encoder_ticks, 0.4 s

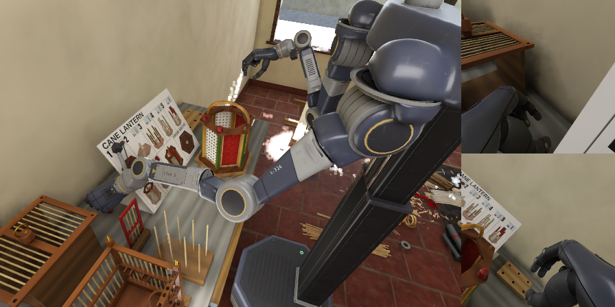R joints 83 20 -31 121 59 -92 -34, 401 -370 337, 36 8 -93, 91 19 37, 27, tips 15 26 124, 24 67 126, 7 67 125, -10 40 66, -21 39 60. L joints 11 43 -39 34 -19 -36 117, 731 233 84, 55 -30 -78, -44 -90 3, 16, tips 15 -25 124, 15 -69 125, 6 -44 74, -10 -41 66, -22 -39 59. Torso joints 723. Base. Camera 233 607 735, 16 -74 -65, -95 -29 9
2997,2272,1695,3423,2722,999,1660,27,15,26,124,24,67,126,7,67,125,-10,40,66,-21,39,60,2175,2542,1608,2434,1832,1637,3382,16,15,-25,124,15,-69,125,6,-44,74,-10,-41,66,-22,-39,59,723,0,0,2048

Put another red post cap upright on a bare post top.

2997,2272,1695,3423,2722,999,1660,27,15,26,124,24,68,125,7,68,125,-10,40,66,-21,39,60,2159,2539,1607,2382,1793,1676,3435,17,15,-24,124,15,-69,125,6,-43,75,-10,-41,66,-21,-39,59,723,0,0,2048
